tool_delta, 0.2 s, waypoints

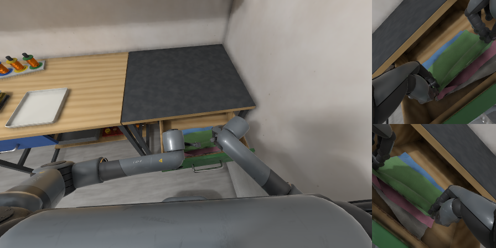R 159 660 310, 7 96 -26, -23 27 93, 0, tips 14 46 121, 24 50 125, 6 55 122, -14 43 56. L -32 659 270, 2 97 -26, 8 -26 -96, 0, tips 17 -42 122, 24 -54 125, 6 -51 123, -14 -43 56. Base. Head -3 57. Camera 1389, 0 84 54, 100 0 0

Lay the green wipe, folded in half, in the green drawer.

R500498505501500500500t506523488i498482492m500492496r500500500 L501502505499500500500t504476488i499518492m500511493r500501501 B500500500
